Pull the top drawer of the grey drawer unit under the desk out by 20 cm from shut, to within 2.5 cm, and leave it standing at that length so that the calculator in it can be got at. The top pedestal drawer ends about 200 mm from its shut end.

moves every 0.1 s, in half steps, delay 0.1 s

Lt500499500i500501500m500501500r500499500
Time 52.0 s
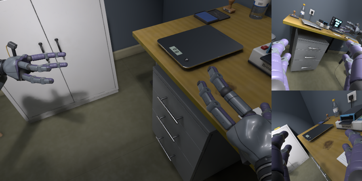C545 R556582327510507599593536488151t522413676i522587676m478587676r478413676e486639204 L418607391600507506508467406151t522588676i522412676m478412676r478588676e324647296

L506498500502500501500t500491500i500509500m500509500r500491500
L513498501503502505500t500488500i500512500m500512500r500488500
L528494501505504512500t500489500i500511500m500511500r500489500
L548492503508506518500t500492500i500511500m500511500r500489500
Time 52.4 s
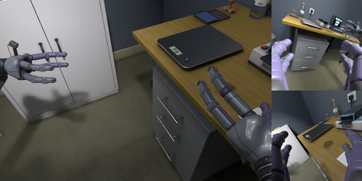C545 R556582327510507599593536488151t522413676i522587676m478587676r478413676e486639204 L423606391599513504508470405130t522575676i522425676m478425676r478575676e323646299

L564492500511508523500t500495500i500511500m500511500r500489500
L576494498514510526500t500495500i500511500m500511500r500489500
L581496496517510529500t500494500i500511500m500511500r500489500e516474578
L582500495520510528500t500493500i500511500m500511500r500489500e526472576
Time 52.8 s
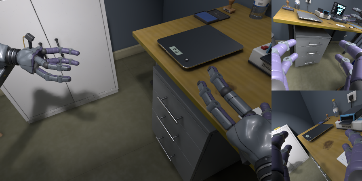C545 R556582327510507599593536488151t522413676i522587676m478587676r478413676e486639204 L437606391596530499505481402112t522568676i522437676m478437676r478563676e324641315

L580506493520510528500t500492500i500511500m500511500r500489500e527470572
L579512492520510526500t500492500i500512500m500512500r500488500e531470567
L579516489523510525500t500491500i500512500m500512500r500488500e535472560
L578520486523510525500t500491500i500512500m500512500r500488500e540472554
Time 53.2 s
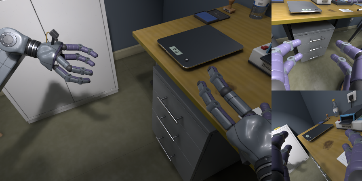C545 R556582327510507599593536488151t522413676i522587676m478587676r478413676e486639204 L455609389588548498500497400087t522558676i522452676m478452676r478548676e331635330

L577522485524510524500t500491500i500512500m500512500r500488500e544472547
L574528485526512522500t500491500i500512500m500512500r500488500e545474540
L573532484526512522500t500489500i500512500m500512500r500488500e545478534
L571536483527510521500t500488500i500513500m500513500r500487500
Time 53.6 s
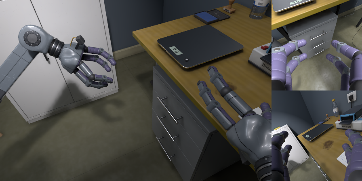C545 R556582327510507599593536488151t522413676i522587676m478587676r478413676e486639204 L471616386578563502490515402061t522546676i522466676m478466676r478534676e341629339

L568538480527510518500t500488500i500506500m500506500r500494500
L564540482527512518500t500487500i500506500m500506500r500494500
L562542480527512518500t500487500i500504500m500504500r500496500e543484514
L560546481528512517500t500497499i500507499m500507499r500493499e543488509
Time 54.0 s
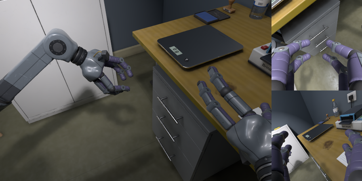C545 R556582327510507599593536488151t522413676i522587676m478587676r478413676e486639204 L485625383568572509479532408035t522529676i522475676m478475676r478525676e350625344

L556546482529514515500t500489496i500519494m500519494r500481494e539490507
L551546484529514515500t500495498i500505498m500505498r500495498
L549546484528514514500t500488497i500511496m500511496r500489496
L546546484528516511500t500502502i500490503m500490503r500510503
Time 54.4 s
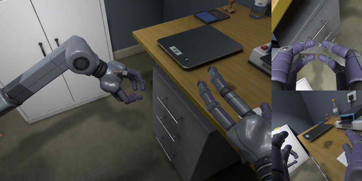C545 R557582327510507599593536488151t522413676i522587676m478587676r478413676e486639204 L498637379561577520463550421012t522518673i522487672m478487672r478513672e358622346

L542544486529518509500
L537542488527520508500e515478516
L535540491527520508500e507468525
L528538495527520505500e506466527
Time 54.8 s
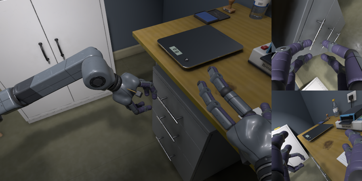C545 R557582327510507599593536488151t522413676i522587676m478587676r478413676e486639204 L505645377559576527450560437027t522523676i522477676m478477676r478523676e362618349

L525532496526522504500e503468524
L523528499524524503500e500466524
L518524500523524501500e497464524
L513520503520522499500e496466523
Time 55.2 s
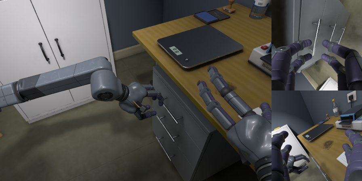C545 R557582327510507599593536488151t522413676i522587676m478587676r478413676e486639204 L511652377563572531439570462027t522523676i522477676m478477676r478523676e363610354

L510514504514516499500e497470519
L506508502508510499500e499478513
L503502500504506498500e498486509
hold
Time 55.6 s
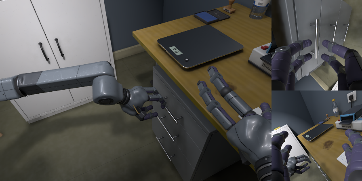C545 R557582327510507599593536488151t522413676i522587676m478587676r478413676e486639204 L512654377565569531437572470027t522523676i522477676m478477676r478523676e362605357

L498500499500502500500
hold
hold
L507506504t500498499i500503499m500503499r500497499e509492502
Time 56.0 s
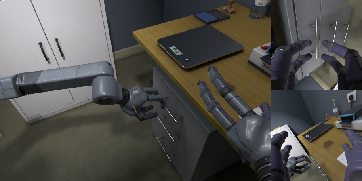C545 R557582327510507599593536488151t522413676i522587676m478587676r478413676e486639204 L512654377566569530437572471027t522523676i522477676m478477676r478523676e362605357

L516516509t500493498i500511497m500511497r500489497e520482504
L528528514t500498500i500504499m500504499r500496499e531484501
L539538519t500493498i500511497m500511497r500489497
L541544520t500503502i500495502m500495502r500505502
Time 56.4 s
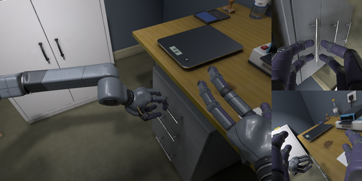C545 R556582327510507599593536488151t522413676i522587676m478587676r478413676e486639204 L518660380565569530437572471015t522519674i522484674m478484674r478516674e369603357

L539540519t500503501i500496502m500496502r500504502e548490491
L532532515t500499502i500500503m500500503r500500503e542484494
L522520511i500503501m500503501r500497501
L513516506t500495500i500505500m500505500r500495500
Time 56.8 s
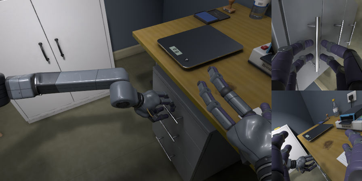C545 R557582327510507599593536488151t522413676i522587676m478587676r478413676e486639204 L525667383565569530437572471015t522518676i522484676m478484676r478516676e377601355

L509512505t500495500i500506500m500506500r500494500
L509508502t500495500
L506506502t500495500i500505500m500505500r500495500
L504504501t500495500i500506500m500506500r500494500
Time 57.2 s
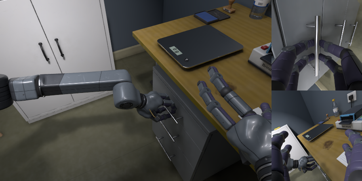C545 R557582327510507599593536488151t522413676i522587676m478587676r478413676e486639204 L527669384566569530437572471003t522512676i522489676m478489676r478510676e380602353

Lt500495500
Lt500499500i500502499m500502499r500498499
Lt500491496i500513494m500514494r500487494
Lt500495498i500507497m500507497r500493497
L496500499
L493498496
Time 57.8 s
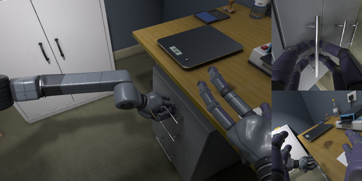C545 R557582327510507599593536488151t522413676i522587676m478587676r478413676e486639204 L527669384566569530437572471000t522508676i522493676m478493676r478508676e380602353

L484498494t500497499
L475500489i500506498
L462500483t500497498m500506497
L447498475r500496498
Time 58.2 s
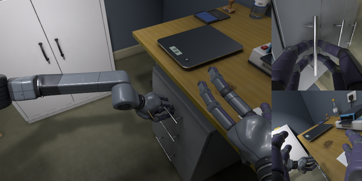C545 R557582327510507599593536488151t522413676i522587676m478587676r478413676e486639204 L524669383566569530437572471000t522507676i522489678m478489678r478505676e375602355

L434498469t500489494i500524488m500524488r500483491
L427498465t500480489i500536478m500536478r500470481
L424498465t500479488i500536477m500537477r500468480
L424496465t500478487i500535477m500539475r500465477
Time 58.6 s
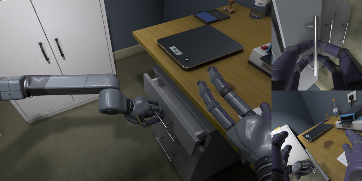C545 R557582327510507599593536488151t522413676i522587676m478587676r478413676e486639204 L510670377565569531437572471000t522503673i522497674m478492676r478504675e360603358

L427492465i500532479m500540475
L427498465e428506500
L427494468
L433496470m500539475
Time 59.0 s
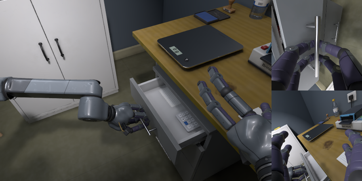C545 R557582327510507599593536488151t522413676i522587676m478587676r478413676e486639204 L494670369566569531437572471000t522506675i522497675m478492676r478504675e344604359

L443496474
L455496479
L468496485
L480496490
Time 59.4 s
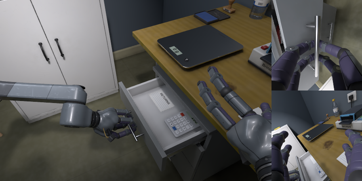C545 R557582327510507599593536488151t522413676i522587676m478587676r478413676e486639204 L483669364566569531437572471000t522506675i522497675m478492676r478504675e335604358

L488496495
hold
hold
Lt500476487i500531479m500537477r500467479
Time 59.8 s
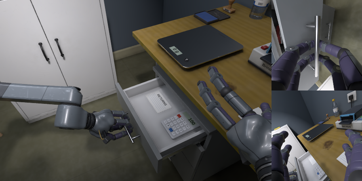C545 R557582327510507599593536488151t522413676i522587676m478587676r478413676e486639204 L481669363565569530437572471000t522506675i522497675m478492676r478504675e334604358

Lt500489495i500513493m500519491r500484493
Lt500502501i500495501m500499500r500503501
Lt500511500i500487501m500491499r500512501
Lt500514500i500483500m500487499r500516500
hold
Li500492500
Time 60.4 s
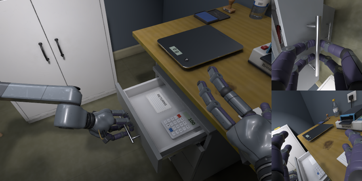C545 R556582327510507599593536488151t522413676i522587676m478587676r478413676e486639204 L481669363566569530437572471016t522519676i522483675m478483676r478517675e334603358

Li500497501r500503501
hold
L497496497
L491490495t500501500i500499500m500499500r500501500
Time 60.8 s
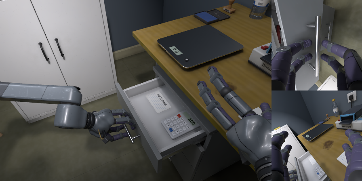C545 R557582327510507599593536488151t522413676i522587676m478587676r478413676e486639204 L480668363566569530437572471024t522521676i522478676m478478676r478522676e333603358

L480480490t500505500i500495500m500495500r500505500
L466468484t500502500i500499500m500499500r500501500
L453458480t500508500i500492500m500492500r500508500
L446454477t500515500i500485500m500485500r500515500
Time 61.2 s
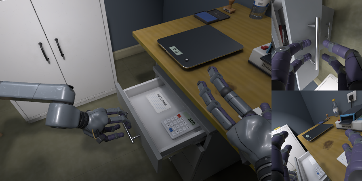C545 R557582327510507599593536488151t522413676i522587676m478587676r478413676e486639204 L474662360566569530437572471032t522526676i522475676m478475676r478525676e326600358

L442452473t500522500i500478500m500477500r500523500
L440454471t500523500i500476500m500476500r500525500
L443458474m500483500
L447464475
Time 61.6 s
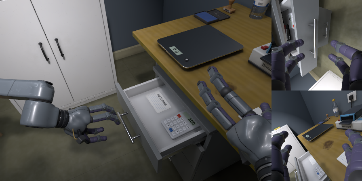C545 R556582327510507599593536488151t522413676i522587676m478587676r478413676e486639204 L461652354566569530437572471084t522552676i522449676m478449676r478552677e314595356

L459474480
L474484488
L488492495
hold
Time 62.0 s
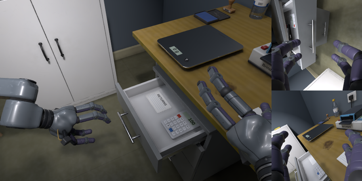C545 R556582327510507599593536488151t522413676i522587676m478587676r478413676e486639204 L454648351566569530437572471089t522554676i522446676m478446676r478555676e308592354

L500500500
hold
hold
hold
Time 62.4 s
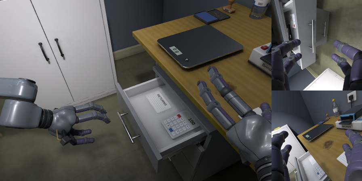C545 R556582327510507599593536488151t522413676i522587676m478587676r478413676e486639204 L454648351566569530437572471089t522554676i522446676m478446676r478555676e308592354

hold
hold
hold
hold
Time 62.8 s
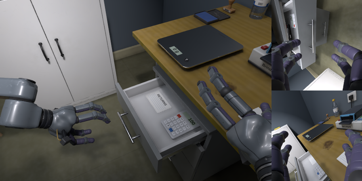C545 R556582327510507599593536488151t522413676i522587676m478587676r478413676e486639204 L454648351566569530437572471089t522554676i522446676m478446676r478555676e308592354

done
